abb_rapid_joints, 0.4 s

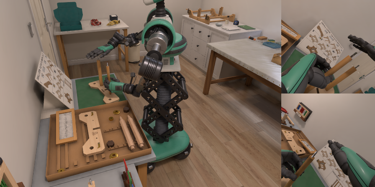R joints 53 19 -67 120 24 -57 34, 391 174 230, 27 38 -88, 49 73 47, 29, tips 56 104 74, 27 143 97, 5 153 102, -18 145 98, -39 121 88. L joints 45 85 -110 127 -90 -66 -131, 339 210 139, 57 -82 -1, -82 -57 -5, 12, tips 15 -34 124, 21 -60 126, 3 -61 125, -12 -60 121, -28 -58 109. Torso joints 296. Base. Camera 23 1311 750, 8 -84 -54, -100 -10 0
T_ROB_R: MoveAbsJ [53.2,19.1,-67.2,120.1,24.0,-56.7,33.7], vmax, fine, tool0;
T_ROB_R: g_MoveTo 29.2;
T_ROB_R: Set_thumb [55.6,103.9,74.3];
T_ROB_R: Set_index [27.0,143.3,97.3];
T_ROB_R: Set_middle [4.7,153.0,102.5];
T_ROB_R: Set_ring [-17.9,144.6,97.6];
T_ROB_R: Set_little [-39.3,120.9,87.9];
T_ROB_L: MoveAbsJ [44.6,84.7,-110.4,127.5,-90.0,-65.6,-131.3], vmax, fine, tool0;
T_ROB_L: g_MoveTo 11.9;
T_ROB_L: Set_thumb [15.2,-33.7,124.1];
T_ROB_L: Set_index [20.7,-60.5,125.8];
T_ROB_L: Set_middle [3.4,-60.7,124.8];
T_ROB_L: Set_ring [-12.2,-59.8,121.2];
T_ROB_L: Set_little [-28.0,-57.8,109.4];
Set_torso [296.1];
Set_base [0.0,0.0,0.0];

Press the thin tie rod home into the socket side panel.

T_ROB_R: MoveAbsJ [58.2,14.7,-72.7,113.2,38.8,-46.2,21.0], vmax, fine, tool0;
T_ROB_R: Set_thumb [56.0,104.1,74.4];
T_ROB_R: Set_index [27.1,143.3,97.2];
T_ROB_R: Set_ring [-17.7,144.4,97.5];
T_ROB_R: Set_little [-40.3,122.8,85.2];
T_ROB_L: MoveAbsJ [44.7,84.8,-110.4,127.6,-90.0,-65.5,-131.3], vmax, fine, tool0;
T_ROB_L: g_MoveTo 0.0;
T_ROB_L: Set_thumb [14.7,-57.6,114.6];
T_ROB_L: Set_index [19.8,-45.4,119.7];
T_ROB_L: Set_middle [4.0,-56.4,123.4];
T_ROB_L: Set_ring [-11.7,-55.6,119.8];
